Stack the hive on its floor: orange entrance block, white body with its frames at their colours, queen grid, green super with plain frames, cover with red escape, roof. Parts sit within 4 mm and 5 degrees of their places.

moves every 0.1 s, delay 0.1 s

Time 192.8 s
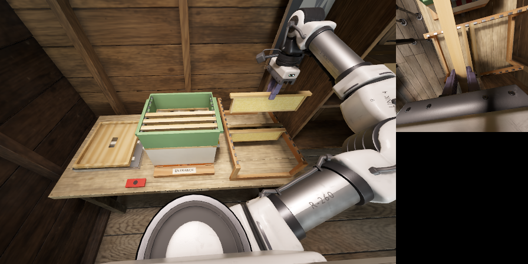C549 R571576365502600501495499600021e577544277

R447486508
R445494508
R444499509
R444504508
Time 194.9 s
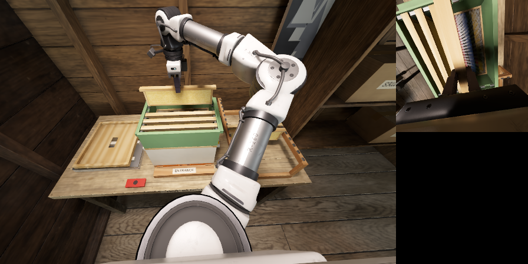C549 R479579379502600501496499600021e541537316

R500539500
R500544500
R500539499
R500528499
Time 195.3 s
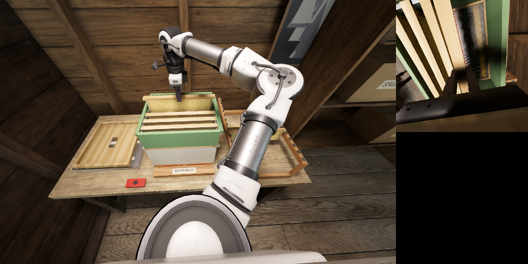C549 R479594379502600501496499600021e544543317

R500515500
hold
hold
hold
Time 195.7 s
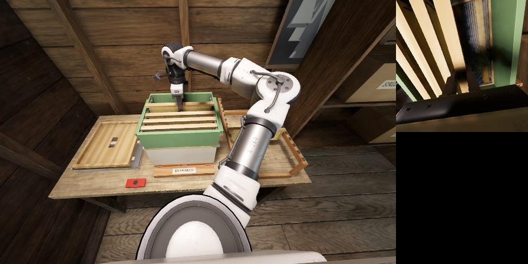C549 R479602379502600501496499600021e546546318

R500500500499500501500
R500501500499499501500
R500506500
R500511500
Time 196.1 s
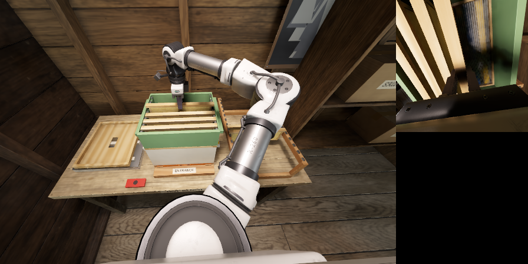C549 R479602379501600500495500600021e546547318

R500514500
R500513500
R500508499
hold
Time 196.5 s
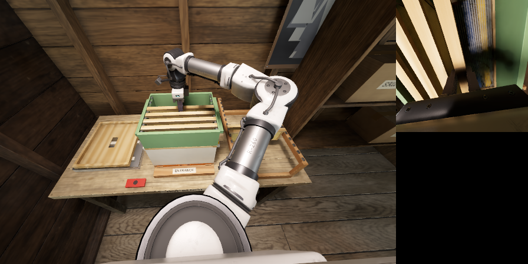C549 R479607379501600500495500600021e546549319

hold
R500500500500500500511
hold
hold
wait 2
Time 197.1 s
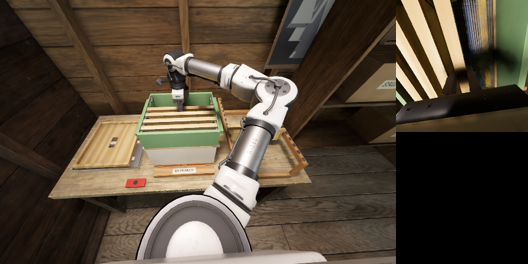C549 R479608379501600501495500600031e546549319

hold
R500498500
R500487500
R501474500
R506464499
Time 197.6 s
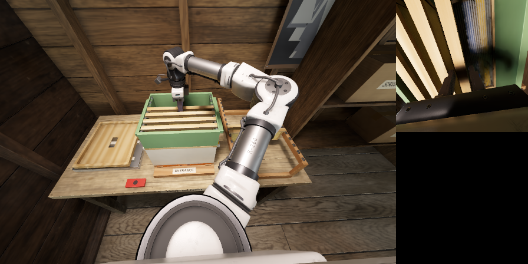C549 R479604379501600501495500600032e546549318

R513462499
R525472498
R537485497
R547497496
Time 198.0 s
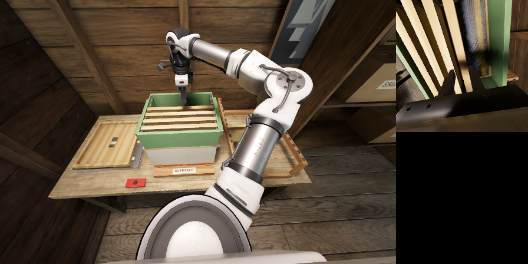C549 R487591378501600501495499600032e548543315

R553504496
R555508496
R555509495e527504474
R555508495
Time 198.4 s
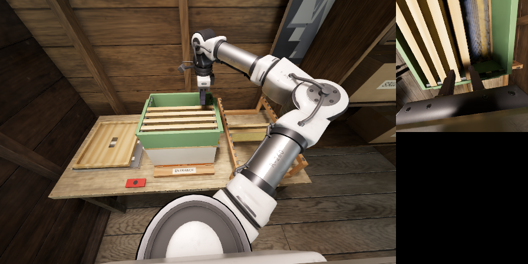C549 R508593376501600500495500600032e560544305

R555508495
R555509496
R554511496
R553516496
